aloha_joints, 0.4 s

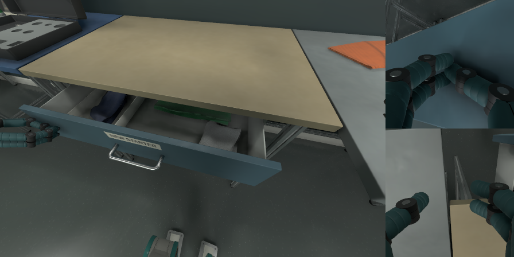R joints 58 73 -52 127 81 -90 -24, 356 -249 248, 0 0 -100, 0 100 0, 44, tips 0 -31 145, 12 30 147, -12 30 146. L joints 41 89 -112 90 59 46 -84, 281 474 65, 61 -49 -62, 62 78 0, 0, tips 0 3 144, 12 -4 146, -12 -5 146. Torso joints 478. Base. Head 15 54. Camera 179 19 373, 57 15 -81, 26 -97 0
[0.709, 1.559, -1.959, 1.564, 1.035, 0.806, -1.462, 0.00, 0.000, 0.003, 0.144, 0.012, -0.004, 0.146, -0.012, -0.005, 0.146, 1.016, 1.267, -0.902, 2.219, 1.409, -1.567, -0.426, 0.35, 0.000, -0.031, 0.145, 0.012, 0.030, 0.147, -0.012, 0.030, 0.146, 0.478, 0.000, 0.000, 0.000, 0.261, 0.941]

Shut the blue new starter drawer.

[0.860, 1.475, -1.981, 1.438, 0.987, 0.739, -1.288, 0.00, 0.000, 0.002, 0.144, 0.012, -0.003, 0.145, -0.012, -0.003, 0.145, 1.015, 1.267, -0.902, 2.218, 1.409, -1.566, -0.426, 0.35, 0.000, -0.031, 0.145, 0.012, 0.030, 0.147, -0.012, 0.030, 0.146, 0.478, 0.000, 0.000, 0.000, 0.261, 0.940]
